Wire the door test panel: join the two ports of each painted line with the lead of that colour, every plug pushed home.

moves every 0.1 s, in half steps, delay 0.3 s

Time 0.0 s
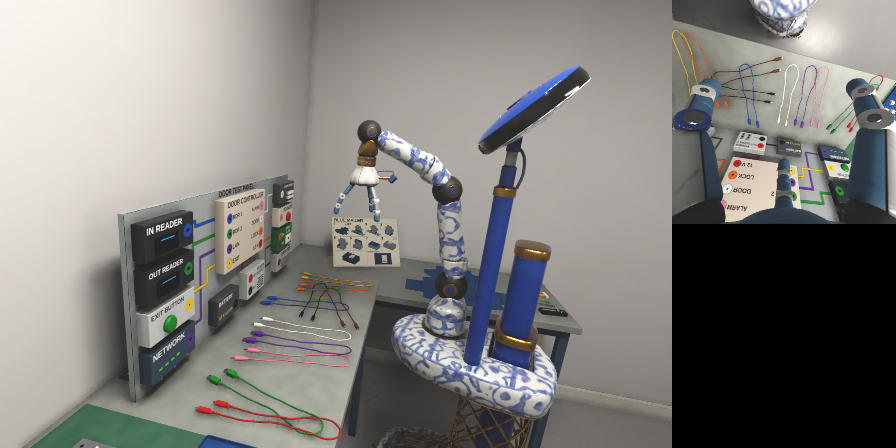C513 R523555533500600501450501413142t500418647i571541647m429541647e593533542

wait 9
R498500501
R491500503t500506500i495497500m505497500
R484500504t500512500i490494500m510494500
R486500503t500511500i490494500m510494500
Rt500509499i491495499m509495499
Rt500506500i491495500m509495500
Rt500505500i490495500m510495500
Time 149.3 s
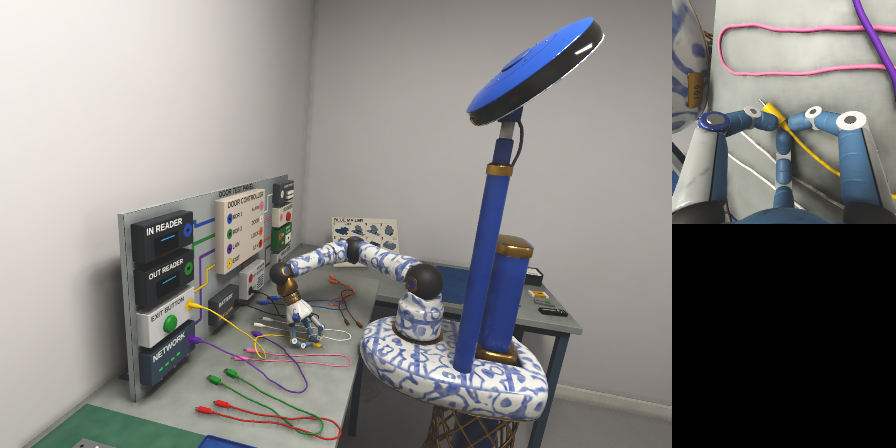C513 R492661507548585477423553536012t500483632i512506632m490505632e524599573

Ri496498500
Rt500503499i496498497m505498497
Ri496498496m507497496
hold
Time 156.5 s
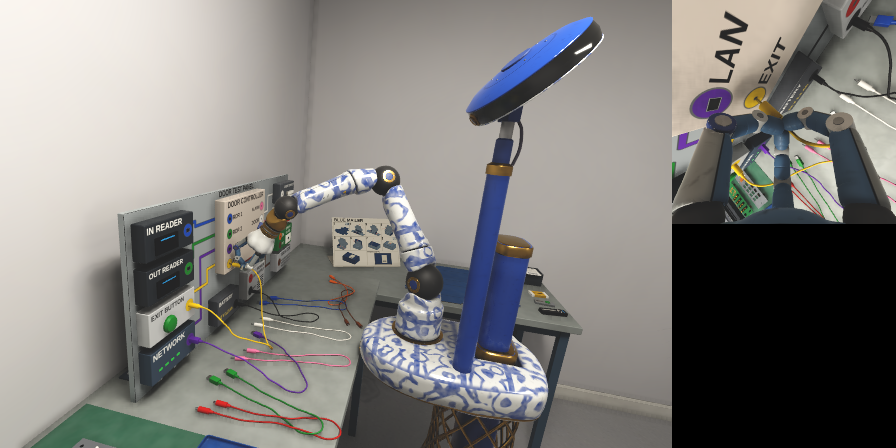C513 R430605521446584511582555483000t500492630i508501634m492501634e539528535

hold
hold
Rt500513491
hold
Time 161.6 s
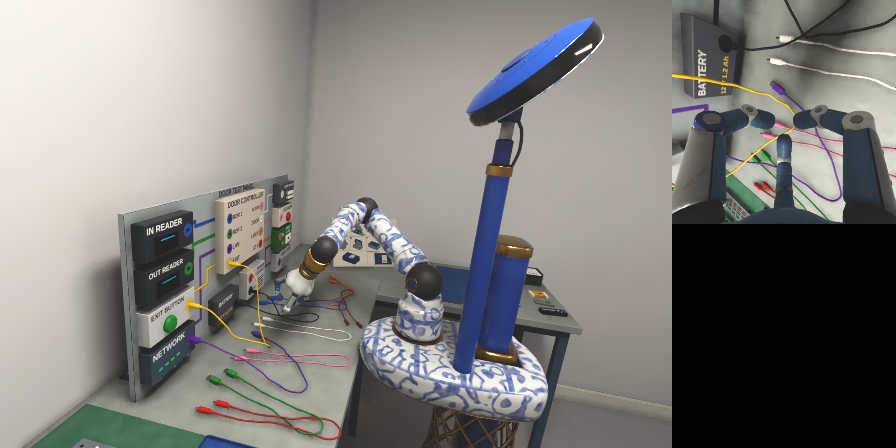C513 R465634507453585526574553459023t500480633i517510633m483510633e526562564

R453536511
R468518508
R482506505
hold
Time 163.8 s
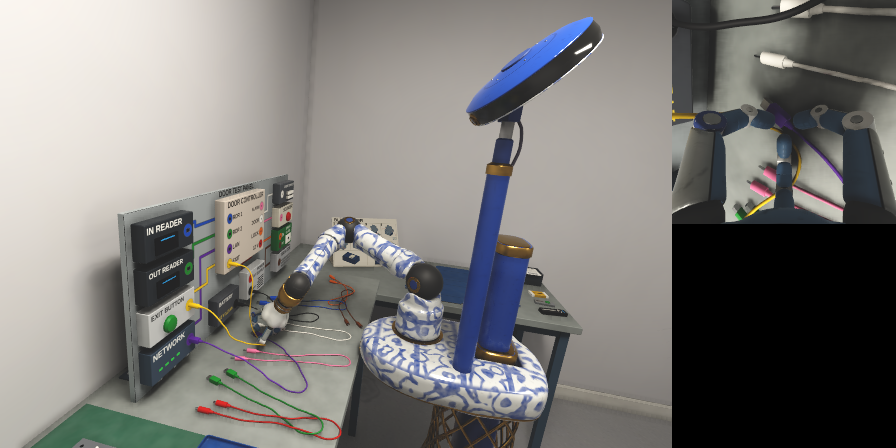C513 R448659512453585525574553460023t500480633i517510633m483510633e516578563

R502502500
R500502500
R500502500
hold
hold
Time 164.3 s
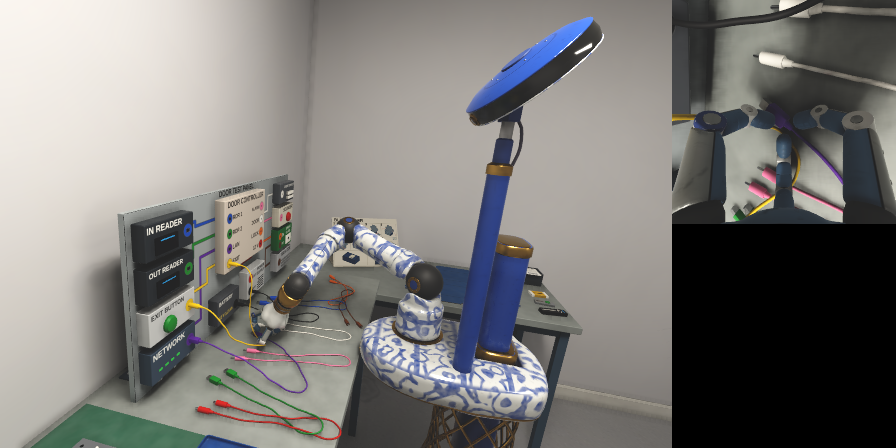C513 R448659512454585526575553460023t500480633i517510633m483509632e515578562

R500504500
R500506500498500500500t500503499i497498499m502499500
Rt500505500i495497500m504499501
Rt500505500m504499501
Rt500504500i496497500m504499501
Rt500499500i495497500m504499501
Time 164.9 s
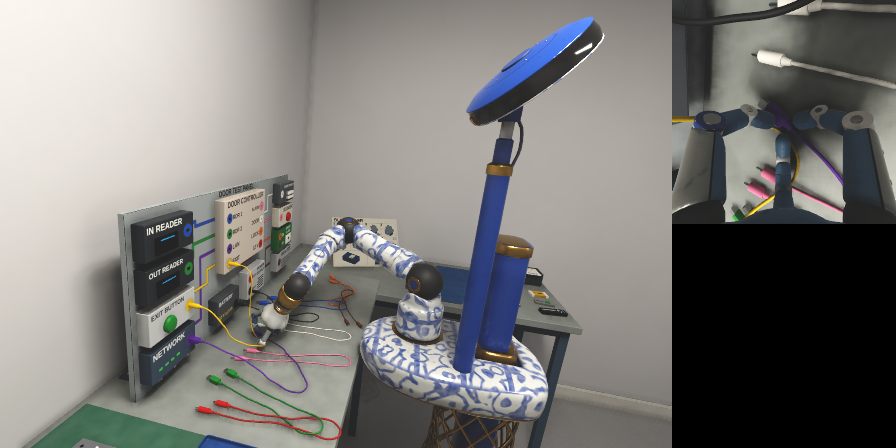C513 R448660512454585525575553460021t500481633i517510633m484508632e515579562

R500504502i495497500m504499501
Ri495497499m505499500
Ri500500499m505499500
Ri499499499m501501500
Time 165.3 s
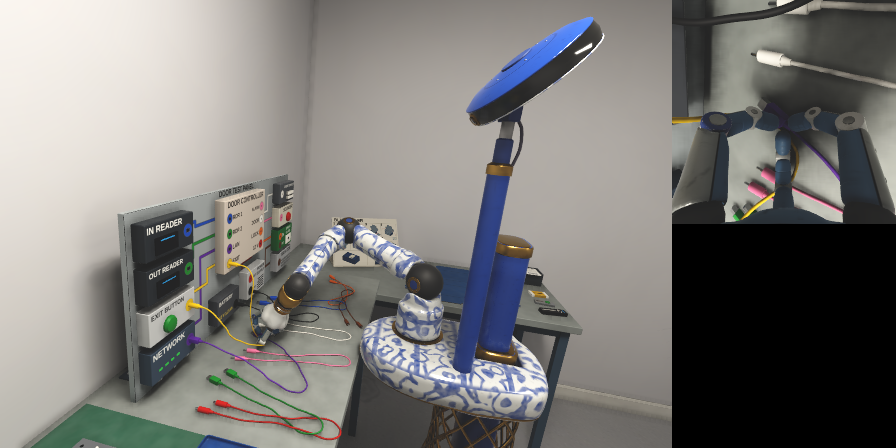C513 R448660512453585525575553459011t500485632i510506633m489505632e516579563

Rt500507496i491495493m508497494
Rt500513492i483491486m515493487
Rt500517488i478488479m521490480
R498500500t500512493
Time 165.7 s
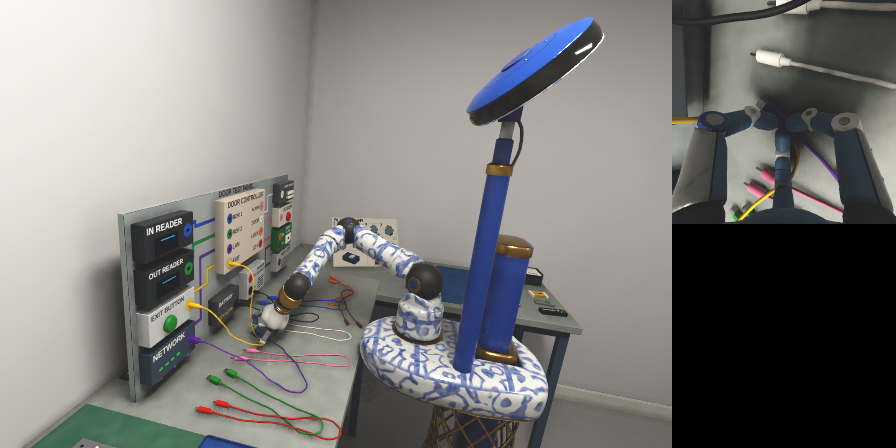C513 R448660512453585525575553459009t500484633i509505633m491504633e516579563

R498494500t500509495i479490481m521491481
R500488500
R500484500t500509495m522491481
R500482500i478489480
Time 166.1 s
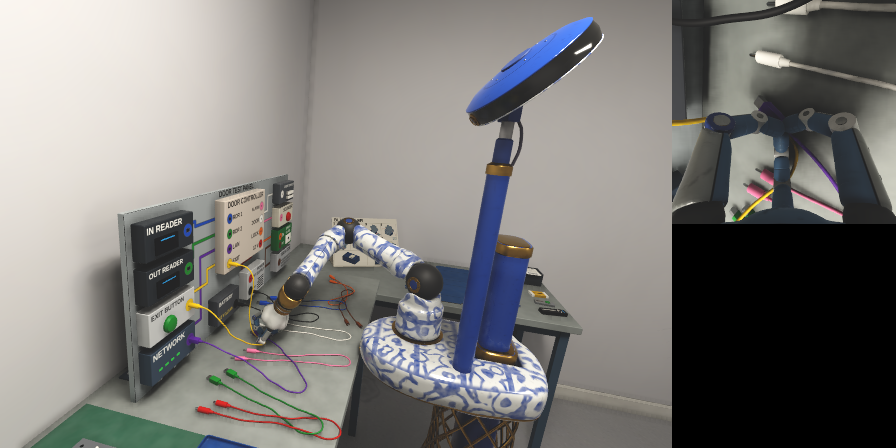C513 R448660512454585525575553459001t500492627i508503632m491502632e516579563

R500476500t500510494m522491480
R500470500
R500472500m523491479
R500478500t500511493i477489478
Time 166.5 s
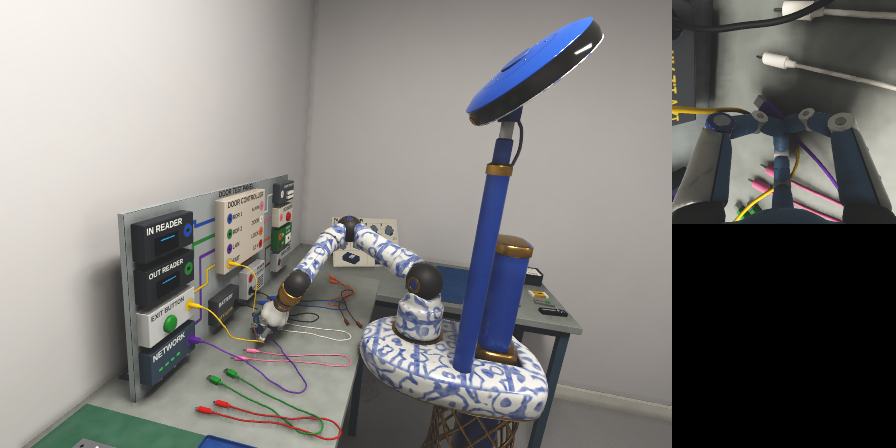C513 R448657512454585525575553459001t500492628i507502633m491501633e517576563

R500486500
hold
hold
Rm523490478
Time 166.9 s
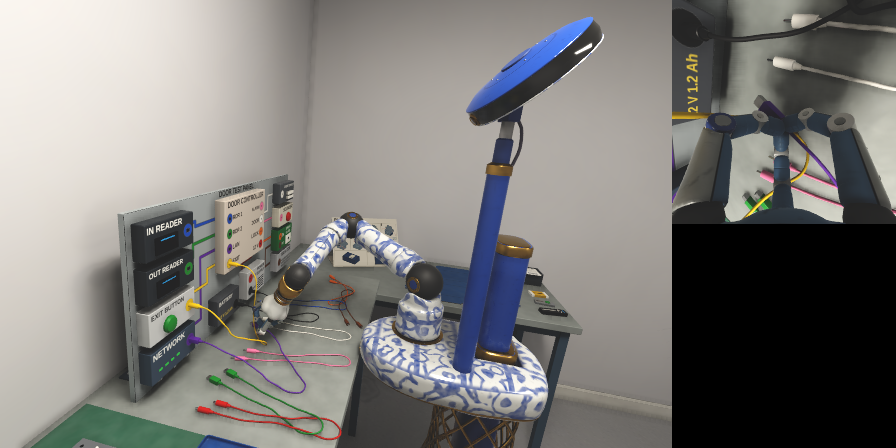C513 R448651512454585525575553459000t500492629i507502633m491501633e518573562

R502498500
R514488495e506498504
R528474490e512488505
R553452481e522468505
R575434476e532450504
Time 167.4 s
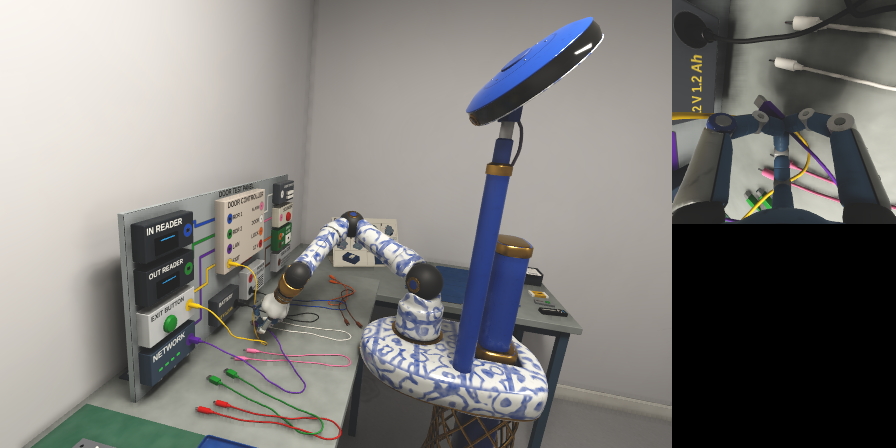C513 R449650512454585525575553460000t500493629i507503633m491502633e518572563

R589424473500496500500e544442504
R593418475502492500500e552442505
R593414479504488500500e559448509
R587408485504486498500e565456512
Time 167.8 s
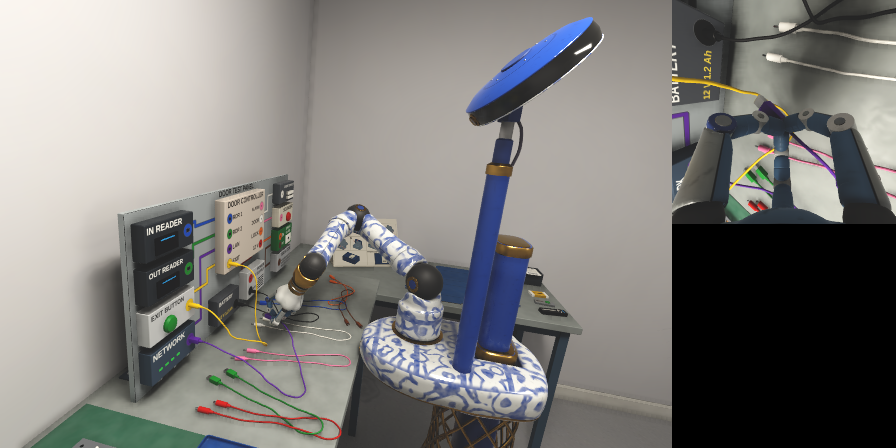C513 R464637507452584524575554461000t500493629i507503633m491502633e525563564

R564398496504484498500e567470520
R533392510504482500500e563486525
R479400525504482500500e541502522
R434414534504482502500e513510513
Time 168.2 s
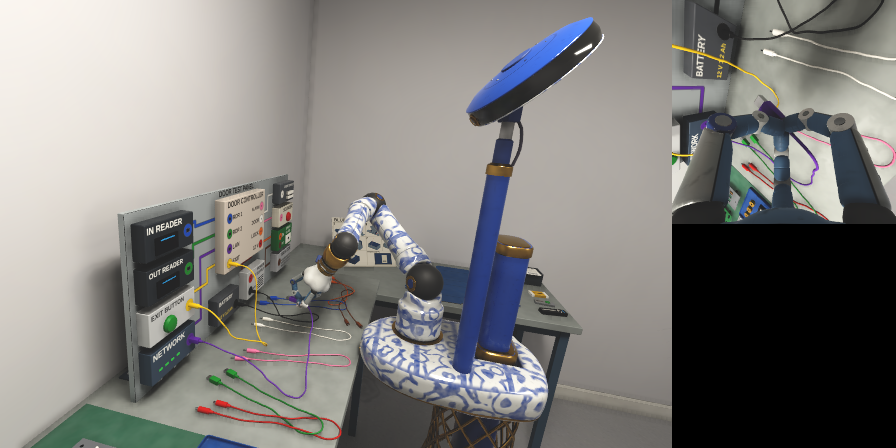C513 R482617504450583522578555470000t500493629i507503633m491502633e539554567

R400434538504482502500e490514507
R388452540504484502500e474516497
R380466539504488504500e461516490
R380476535504490504500e453514485
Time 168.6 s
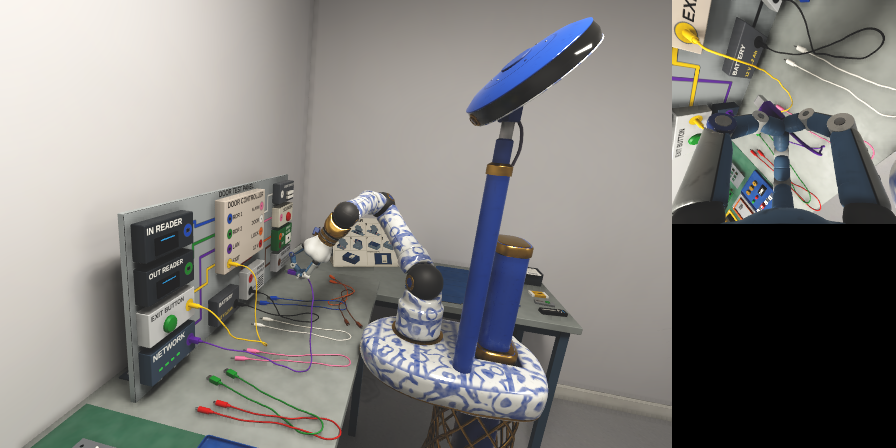C513 R471599510447583518581556483000t500493629i507503633m491502633e543555570

R389484530e453512481
R403492527e457510478
R431496518e467508484
R457498510
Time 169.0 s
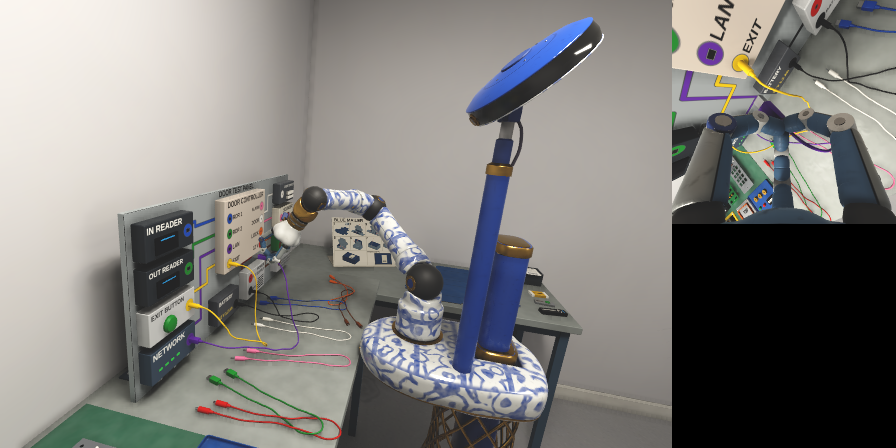C513 R446593517445582515582556490000t500493629i507503633m491502633e534558567

R480500505
R492500502
hold
R500500500500500502500
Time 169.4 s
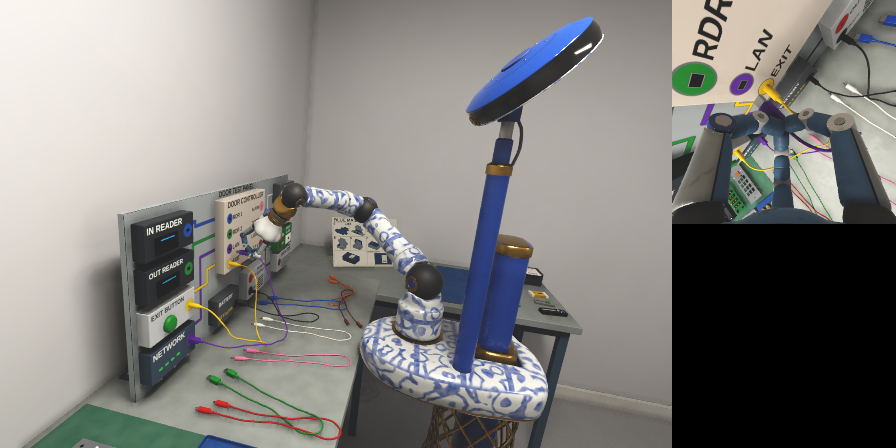C513 R436592520445582516582557490000t500493629i507503633m491502633e529559564

hold
hold
R496496502
R492494504
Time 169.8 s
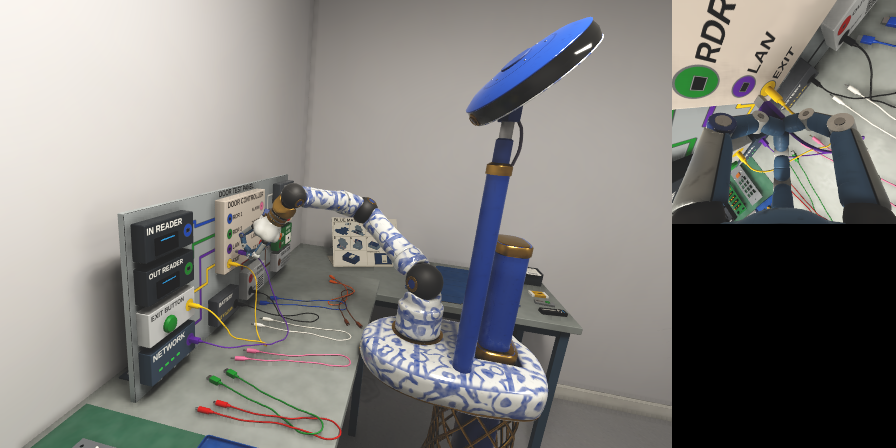C513 R435592520444581516581558490000t500493629i507503633m491502633e529559564

R490492505500498498500
R490490507
R488492507
R490494505498500500500
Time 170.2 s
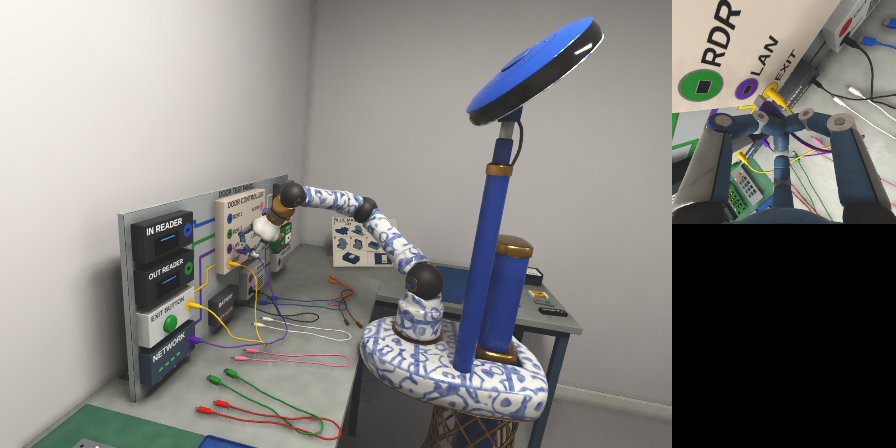C513 R434591521444582515581557490000t500493629i507503633m491502633e528559564

R490496503
R492500500500500500500
R492504498
R492504498
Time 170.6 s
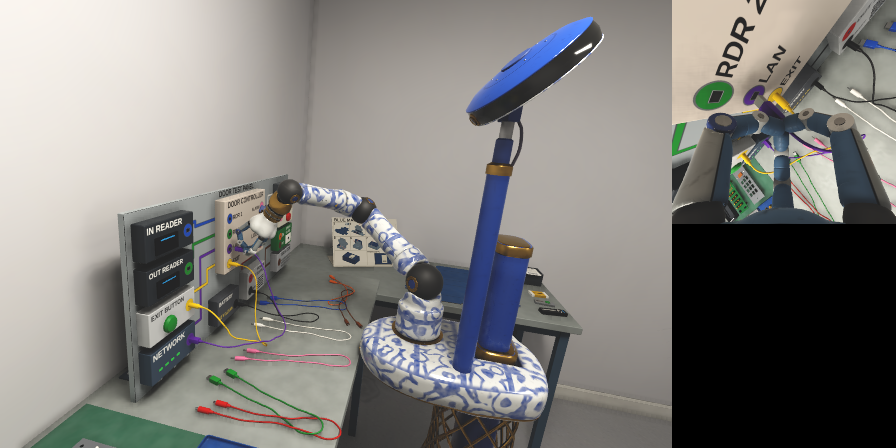C513 R432590522445582514582557490000t500493629i507503633m491502633e527559563

R492506498
R494506498
R494500500
R492496504i477488478
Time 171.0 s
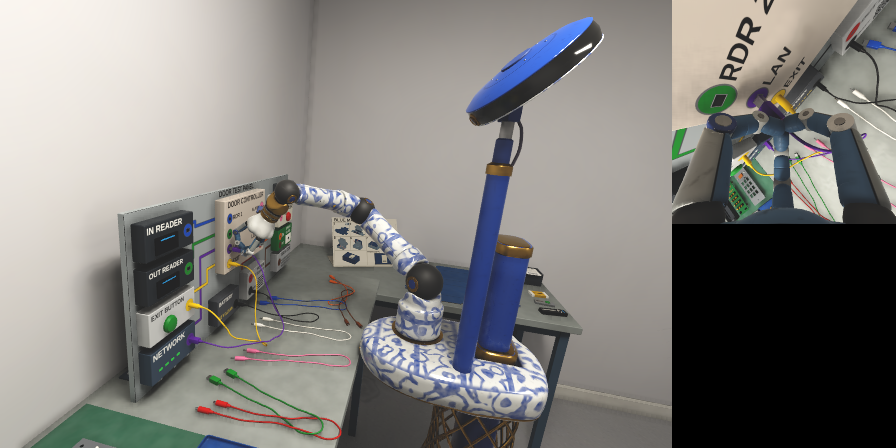C513 R430591522445582515582557490000t500493629i507503633m491502633e526560562

hold
hold
hold
hold
